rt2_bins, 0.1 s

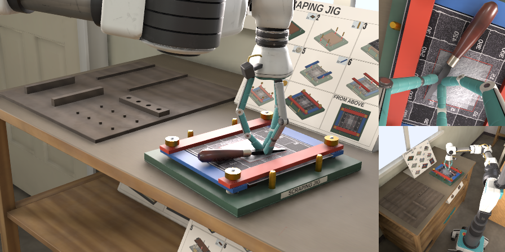R 464 -542 51, -2 2 -100, 57 82 0, 4, tips 0 -14 198, 3 3 199, -6 3 199. Base. Camera -530 -983 508, 80 49 -36, 52 -85 0

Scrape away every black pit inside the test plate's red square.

0 131 150 128 128 130 174 255 128 128 128 128 128 128 128 128 128 128 128 128
